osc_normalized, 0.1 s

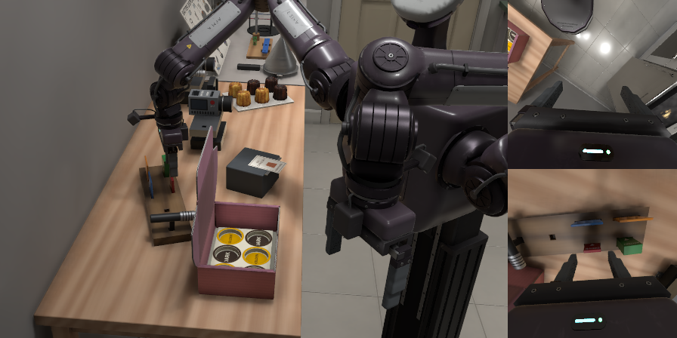R 364 -508 95, 0 0 -100, -25 -97 0, 58. L 414 282 369, 0 0 -100, 0 100 0, 110. Base. Camera 843 718 886, -44 -73 -52, -87 50 2

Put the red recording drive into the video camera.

[0.001, 0.000, -0.028, 0.000, 0.000, 0.000, -0.05, 0.000, 0.000, 0.000, 0.000, 0.000, 0.000, -1.00, 0.000, 0.000, 0.000]
